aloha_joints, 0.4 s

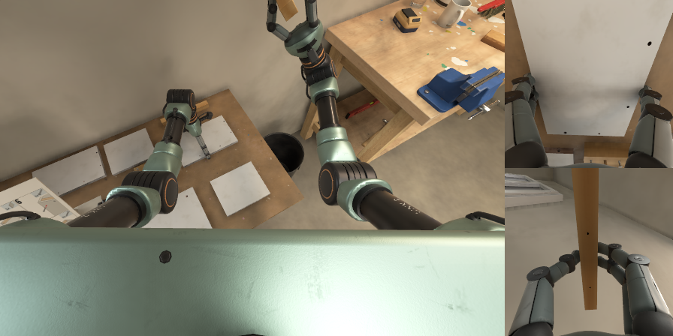R joints 35 -6 63 139 -80 -79, 605 -52 519, 3 57 82, 14 -81 57, 17, tips 0 -18 145, 12 17 146, -12 16 146. L joints 31 -2 56 -1 -86 31, 577 220 11, 0 -1 -100, -86 -51 0, 126, tips 0 82 142, 12 -81 143, -12 -81 143. Torso joints 765. Base. Camera 115 1 744, 42 0 -91, 1 -100 0
[0.539, -0.028, 0.972, -0.013, -1.505, 0.550, 1.00, 0.000, 0.082, 0.142, 0.012, -0.081, 0.143, -0.012, -0.081, 0.143, 0.616, -0.104, 1.103, 2.434, -1.393, -1.387, 0.14, 0.000, -0.018, 0.145, 0.012, 0.017, 0.146, -0.012, 0.016, 0.146, 0.765, 0.000, 0.000, 0.000]

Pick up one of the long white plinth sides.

[0.522, -0.032, 1.101, -0.017, -1.618, 0.550, 1.00, 0.000, 0.035, 0.151, 0.012, -0.043, 0.152, -0.012, -0.043, 0.152, 0.613, -0.105, 1.108, 2.434, -1.391, -1.386, 0.02, 0.000, 0.016, 0.126, 0.012, -0.012, 0.132, -0.012, -0.012, 0.131, 0.765, 0.000, 0.000, 0.000]
